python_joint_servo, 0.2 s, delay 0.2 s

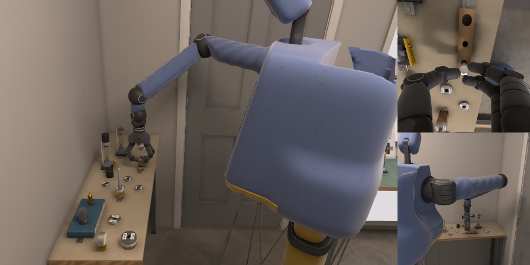R joints 92 24 -121 95 -60 -1 -53, 755 -97 53, 0 0 -100, -83 -56 0, 7, tips 0 -18 159, 15 17 161, -15 8 159. Torso joints 842. Base. Camera -164 943 913, 44 -78 -44, -86 -51 6
arm.servo_j([1.608, 0.414, -2.106, 1.665, -1.054, -0.018, -0.926])
arm.gripper.move(0.007)
arm.move_thumb(0.000, -0.018, 0.159)
arm.move_index(0.015, 0.017, 0.161)
arm.move_middle(-0.015, 0.008, 0.159)
torso.move(0.842)
base.move(0.000, 0.000, 0.000)

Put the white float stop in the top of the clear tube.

arm.servo_j([1.725, 0.440, -2.066, 1.735, -1.134, 0.069, -0.890])
arm.gripper.move(0.000)
arm.move_thumb(0.000, -0.014, 0.157)
arm.move_index(0.015, 0.011, 0.158)
arm.move_middle(-0.015, 0.006, 0.158)
